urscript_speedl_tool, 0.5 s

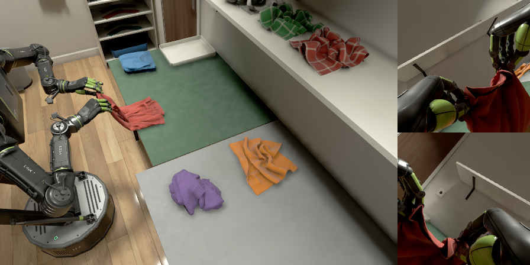R -414 833 859, 49 64 59, 41 -77 48, 1, tips 15 42 125, 21 58 127, 4 58 126, -13 49 121, -27 51 109. L -485 854 968, 77 64 0, -64 77 -1, 0, tips 21 -62 119, 21 -78 125, 4 -52 125, -12 -60 121, -27 -87 110. Base. Camera 1803, 0 76 65, 100 0 0

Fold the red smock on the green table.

speedl(in_tool([-0.053, 0.090, 0.074, 0.37, -0.02, 0.02]), a=5) # right
rq_move(255) # right
set_thumb([0.000, 0.000, 0.000]) # right
set_index([0.000, 0.000, 0.000]) # right
set_middle([0.000, 0.000, 0.000]) # right
set_ring([0.000, 0.000, 0.000]) # right
set_little([0.000, 0.000, 0.000]) # right
speedl(in_tool([-0.054, -0.095, 0.066, -0.38, -0.02, -0.02]), a=5) # left
rq_move(255) # left
set_thumb([0.000, 0.000, 0.000]) # left
set_index([0.000, 0.000, 0.000]) # left
set_middle([0.000, 0.000, 0.000]) # left
set_ring([-0.002, 0.000, 0.000]) # left
set_little([0.000, 0.000, 0.000]) # left
set_base([0.000, 0.000, 0.000])
